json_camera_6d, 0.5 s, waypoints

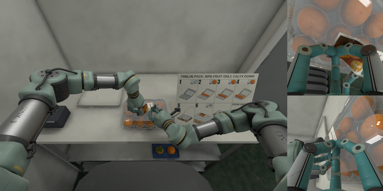R 52 80 676, -38 -36 85, -2 93 38, 0, tips 0 -6 145, 5 4 145, -5 5 145. L -29 99 702, 14 69 71, 48 -67 56, 0, tips 0 9 132, 6 -2 133, -6 -2 133. Base. Head 0 45. Camera 627, 0 -70 -71
{"right": {"position": [0.052, 0.080, 0.676], "rotation": [0.924, -0.126, 0.362, -0.022, 0.925, 0.378], "gripper": 0.000, "thumb": [0.000, -0.006, 0.145], "index": [0.005, 0.004, 0.145], "middle": [-0.005, 0.005, 0.145]}, "left": {"position": [-0.029, 0.099, 0.702], "rotation": [-0.864, -0.266, 0.428, 0.485, -0.672, 0.560], "gripper": 0.000, "thumb": [0.000, 0.009, 0.132], "index": [0.006, -0.002, 0.133], "middle": [-0.006, -0.002, 0.133]}, "base": [0.000, 0.000, 0.000], "head": [0.000, 0.786]}

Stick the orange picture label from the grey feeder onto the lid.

{"right": {"position": [0.052, 0.078, 0.675], "rotation": [0.924, -0.124, 0.361, -0.023, 0.926, 0.378], "gripper": 0.014, "thumb": [0.000, -0.018, 0.145], "index": [0.015, 0.010, 0.145], "middle": [-0.015, 0.010, 0.146]}, "left": {"position": [-0.030, 0.104, 0.701], "rotation": [-0.864, -0.264, 0.428, 0.484, -0.669, 0.564], "gripper": 0.000, "thumb": [0.000, 0.007, 0.132], "index": [0.003, -0.002, 0.131], "middle": [-0.002, 0.000, 0.130]}, "base": [0.000, 0.000, 0.000], "head": [0.000, 0.786]}
